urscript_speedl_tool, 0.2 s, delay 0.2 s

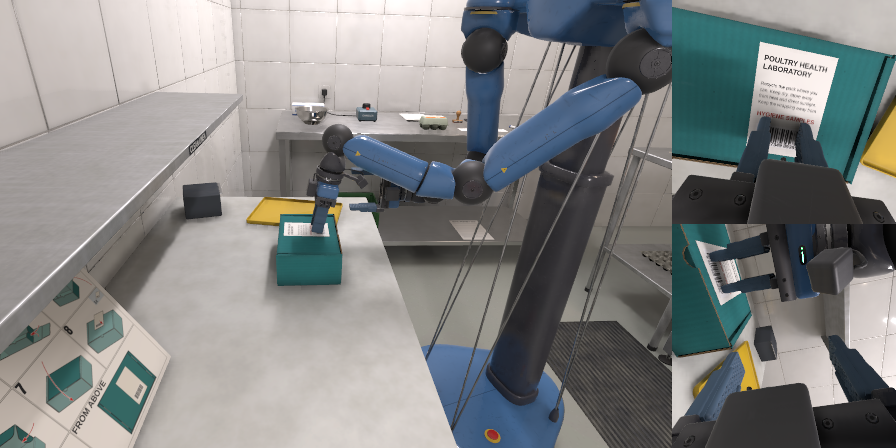R 64 380 1020, -100 0 -8, 0 -100 0, 94. L -34 442 921, -20 98 -2, -9 0 100, 30. Base. Camera 1387, 1 43 90, 100 -3 0

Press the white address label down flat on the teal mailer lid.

speedl(in_tool([0.000, 0.000, 0.000, 0.00, 0.00, 0.00]), a=5) # right
rq_move(0) # right
speedl(in_tool([0.031, -0.034, -0.190, 0.00, 0.00, 0.00]), a=5) # left
rq_move(65) # left
set_base([0.000, 0.000, 0.00])
